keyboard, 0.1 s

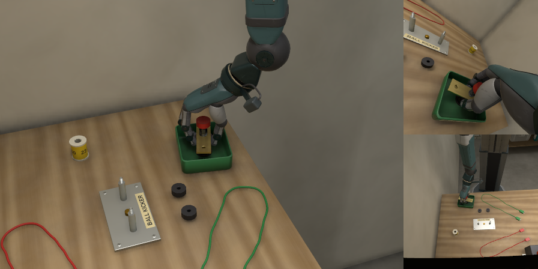R -1 667 857, 0 100 0, -97 0 26, 22, tips 15 27 125, 24 62 125, 7 64 125. Base. Camera 1567, 0 61 79, 100 1 0

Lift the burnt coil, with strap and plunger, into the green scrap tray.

> z4 thumb 0 -2 0 index 0 2 0 middle 0 2 0
